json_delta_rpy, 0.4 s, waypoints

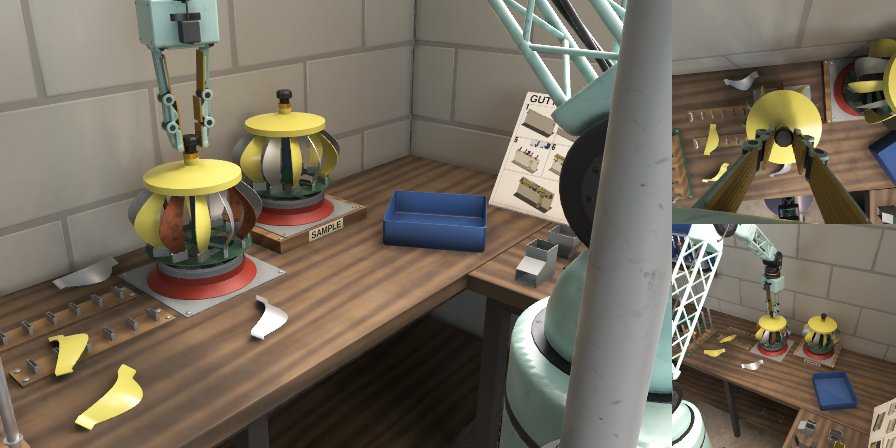R 855 -40 1068, 0 0 -100, -23 -97 0, 33. Base. Camera -147 624 1371, 64 -67 -38, -73 -69 -1

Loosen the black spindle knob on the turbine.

{"arm": {"position": {"x": 1.1, "y": -0.9, "z": 0.0}, "grip": 0.28}}
